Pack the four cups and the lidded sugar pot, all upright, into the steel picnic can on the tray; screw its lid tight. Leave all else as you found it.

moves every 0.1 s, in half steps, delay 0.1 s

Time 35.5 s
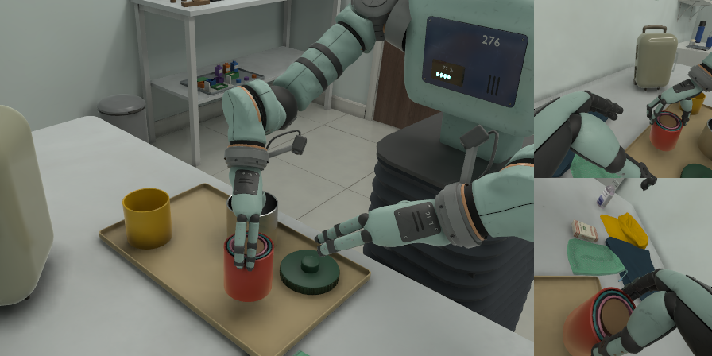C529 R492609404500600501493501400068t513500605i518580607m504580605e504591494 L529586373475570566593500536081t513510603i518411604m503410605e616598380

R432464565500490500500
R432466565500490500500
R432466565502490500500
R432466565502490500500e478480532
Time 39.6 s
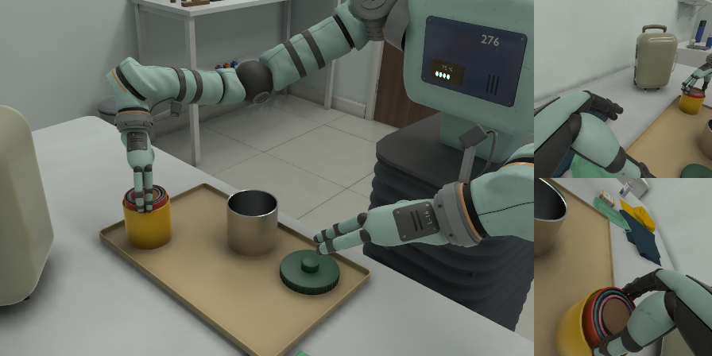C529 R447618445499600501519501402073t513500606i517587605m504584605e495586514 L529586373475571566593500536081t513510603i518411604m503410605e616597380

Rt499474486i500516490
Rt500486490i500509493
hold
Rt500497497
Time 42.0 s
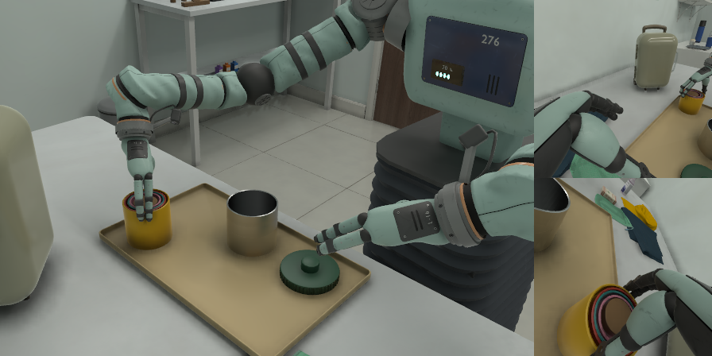C529 R447621444499600501519501402081t513489603i518590604m504585605e496587513 L529586373475571566593500536081t513510603i518411604m503410605e616597380

Rt500531503i500481504m500487500
Rt502544500i499473503m500483499
Rt501542500m500482500
Rt501545498i499472502m500477498
hold
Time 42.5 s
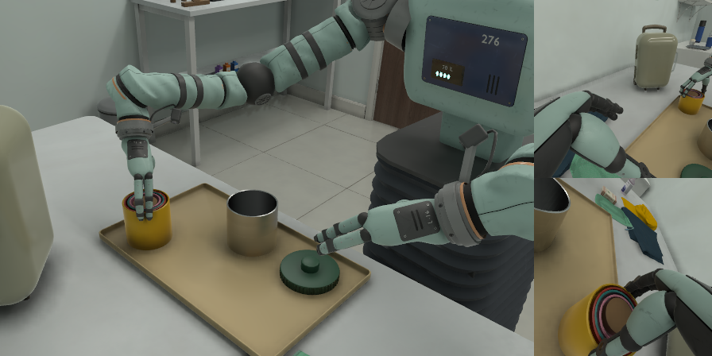C529 R447621444499600501519501402078t513493604i518584605m503584605e496587513 L529586373475571566593500536081t513510603i518411604m503410605e616597380

R502484500500496500500t501545499
R504462501500490500500i499473502
R512432501498482500500
R527406501498472500500
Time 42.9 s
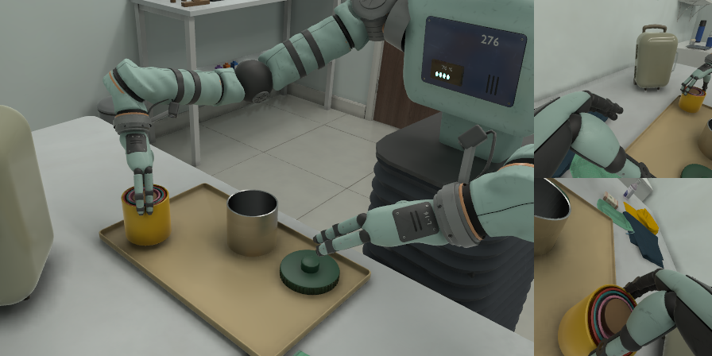C529 R448614444499600501526501403078t513492604i518583606m503583605e494584513 L529586373475571566593499536081t513510603i518411604m503410605e616597380

R548404500500466500500
R570416499500464500500
R587436499500466500500
R599456498500468498500
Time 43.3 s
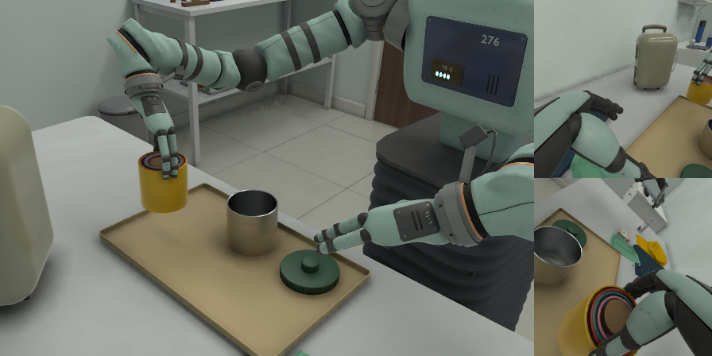C529 R462597444498600501550501413078t513492604i517583606m503582605e491579515 L529586373475571566593500536081t513510603i518411604m503410605e616597380

R608472498500470498500
R610484497500474498500
R608490496500476498500
R604496497499474498500e509520496
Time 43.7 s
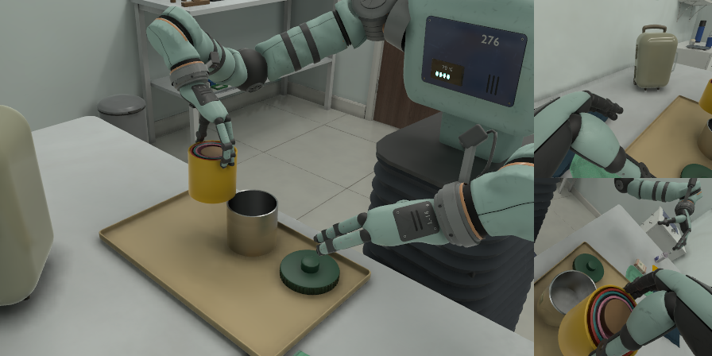C529 R485594443498600501566502425078t513492604i517583606m503582605e492582519 L529586373475571566593500536081t513510603i518411604m503410605e616597380

R581502500499474498500
R548508500501478496500
R521506499500486498500
hold
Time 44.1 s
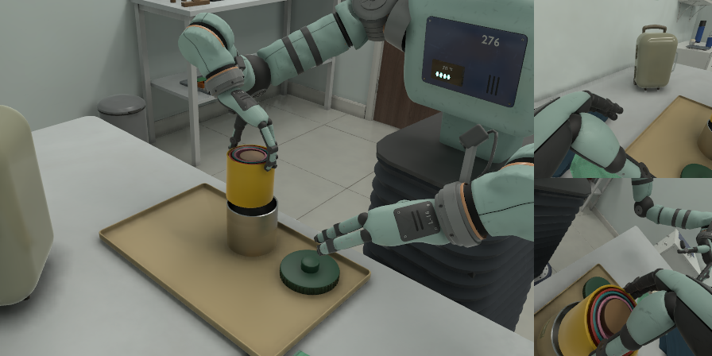C529 R496596443499600500577501436078t513492604i517583606m503582605e493585518 L529586373475571566593500536081t513510603i518411604m503410605e616598380

R503496503500498498500t500547499i499475502m502479498
hold
hold
R502502499502500500500
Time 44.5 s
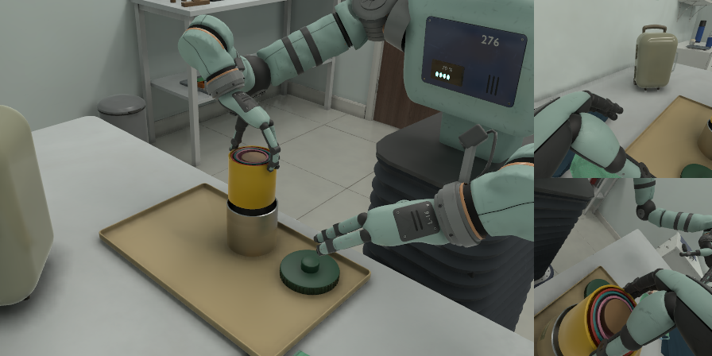C529 R496596443500600501578501437078t512492604i518583606m504583605e493584518 L529586373475571566593500536081t513510603i518411604m503410605e616598380

R502510499504500499500
R502516499
R502524500
R504548501500500500500
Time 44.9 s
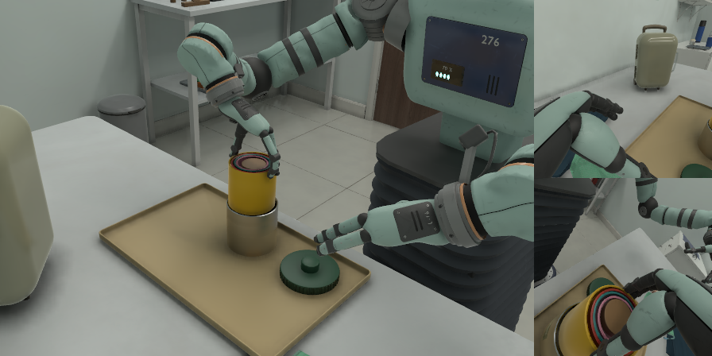C529 R496601443500600503578502437078t512492604i518583606m504583605e495586517 L529586373475571566593500536081t513510603i518411604m503410605e616598380

R504568501e532548496
R501564502t502546499e533546494
R501550502
R501526502
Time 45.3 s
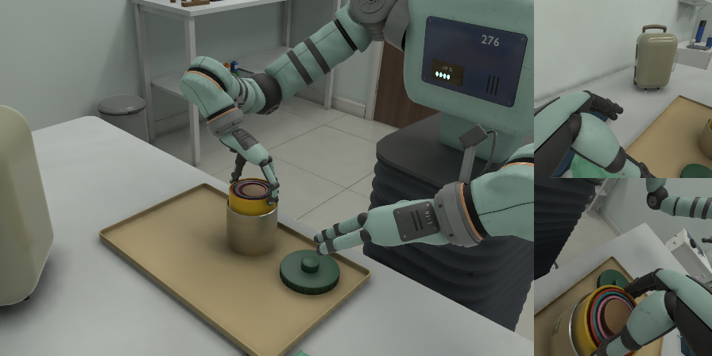C529 R496615443501600503578501437078t512492604i518583606m504583605e501596517 L529586373475571566593500536081t513510603i518411604m503410605e616598380

hold
hold
R502494500t503546499i498475502
R502496500t502535502i498481502m500484499
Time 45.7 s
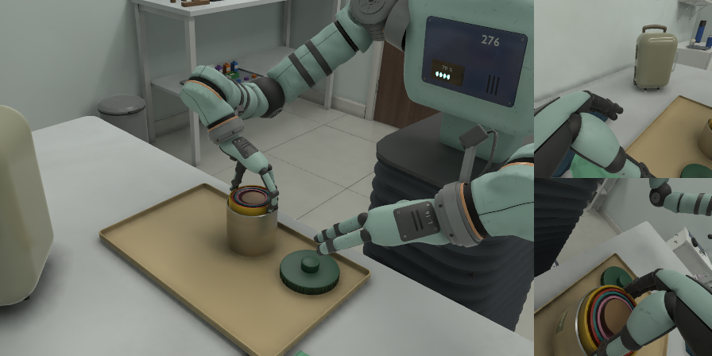C529 R496617443500600503578501437078t512492604i518583606m504583605e501596518 L529586373475571566593500536081t513510603i518411604m503410605e616598380

Rt500512502i499494501m500495500
R502498500t499500500i501500500m500501500
Rt499499500i501501500
R502496500t499499500i500502500m500502500
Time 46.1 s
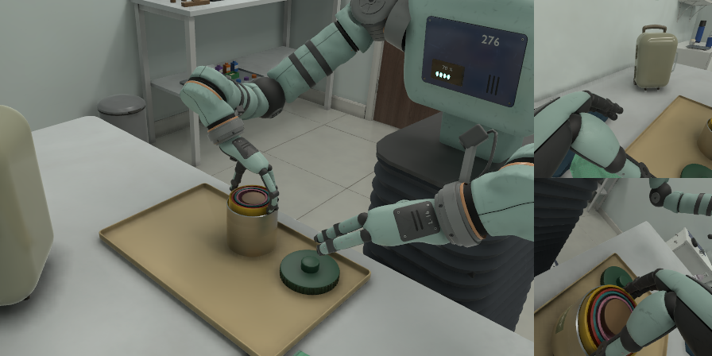C529 R496617443500600502578501437081t512491604i518584606m503583605e502596518 L529586373475571566593500536081t513510603i518411604m503410605e616598380

R501490502t500498499i500503499m500504500
R501486502t500494497i500507497m500509498
R502488500t501493497i500509496m500511497
Ri500509495
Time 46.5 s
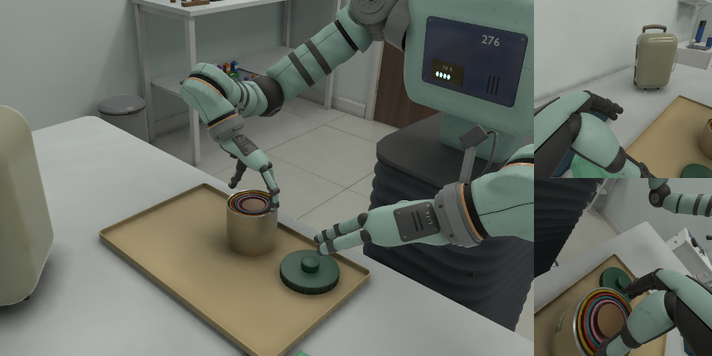C529 R496615443500600503578502437081t512486601i518588605m503591604e501595518 L529586373475571566593500536081t513510603i518411604m503410605e616598380

Ri500508496
Rt500498499
Ri500505497
hold
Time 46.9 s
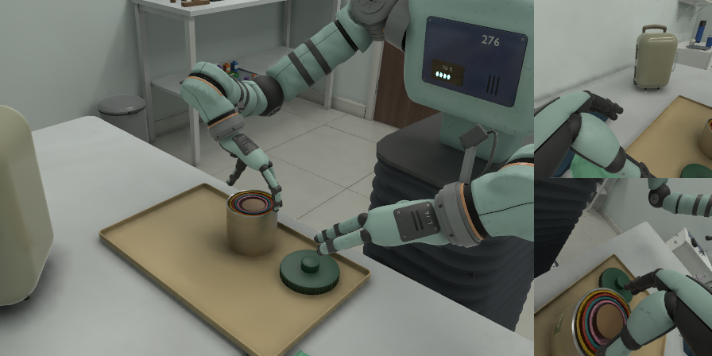C529 R496615443500600503578502437081t513483600i518592603m503596602e501595517 L529586373475571566593500536081t513510603i518411604m503410605e616598380

R501498502
Rt500501500
Rt500501500
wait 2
R501472502t500506503i500491503m500494503
